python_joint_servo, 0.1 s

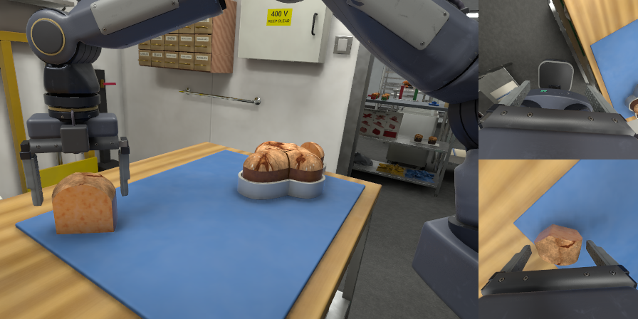R joints 18 53 -17 50 -5 68 63, 580 -481 72, 0 0 -100, -100 -2 0, 110. L joints -49 21 -4 91 -13 83 48, 349 -9 317, 0 0 -100, 0 -100 0, 110. Torso joints 541. Base. Camera 534 0 281, -40 -86 -31, -92 39 7
right.servo_j([0.321, 0.932, -0.294, 0.874, -0.084, 1.189, 1.097])
right.gripper.move(0.110)
left.servo_j([-0.852, 0.370, -0.067, 1.582, -0.223, 1.445, 0.842])
left.gripper.move(0.110)
torso.move(0.541)
base.move(0.000, 0.000, 0.000)

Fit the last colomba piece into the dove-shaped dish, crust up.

right.servo_j([0.327, 0.946, -0.294, 0.885, -0.083, 1.162, 1.095])
